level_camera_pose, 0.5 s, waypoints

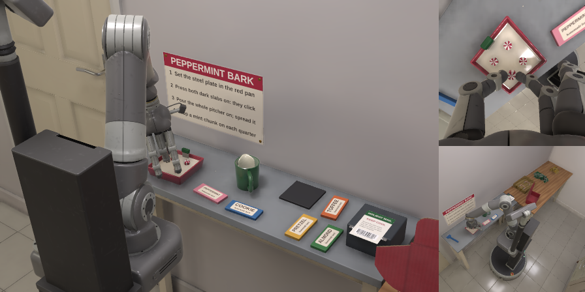R -216 974 1604, 17 99 2, 14 0 -99, 15, tips 0 -21 176, 30 100 175, 0 18 177, -30 95 176. Camera 1049, -2 51 86, 100 5 0
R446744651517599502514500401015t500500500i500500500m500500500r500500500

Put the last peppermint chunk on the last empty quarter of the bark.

R443750652517599502514500401000t500505498m500494498
